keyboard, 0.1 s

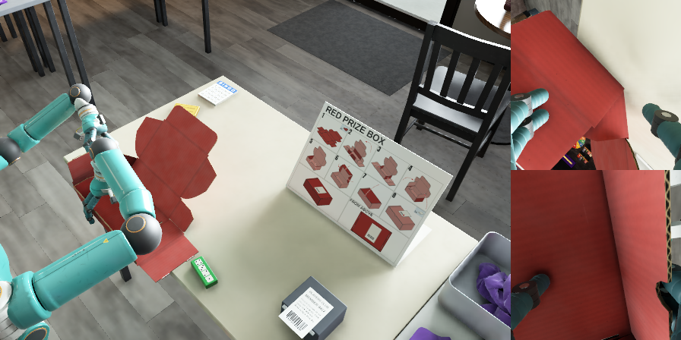R -421 1087 879, -14 99 -8, -83 -16 -53, 92, tips 0 -56 144, 12 54 147, -12 51 147. L -457 1049 1074, 46 48 -74, 38 65 66, 96, tips 0 57 146, 12 -56 147, -12 -57 146. Base. Camera 1913, 1 72 70, 100 -2 0

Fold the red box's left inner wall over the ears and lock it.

R> z9 L> d10 f2 s8 k3 e5 l3
